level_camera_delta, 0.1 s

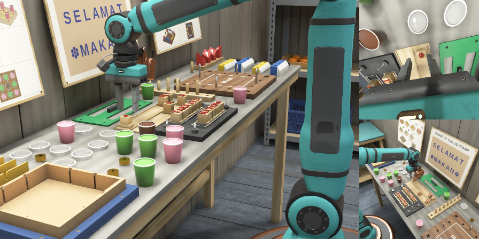R -152 387 1299, 0 100 0, -90 0 43, 39. Camera 455, 0 31 95, 100 1 0

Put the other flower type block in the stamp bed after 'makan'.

R492504500500500501500
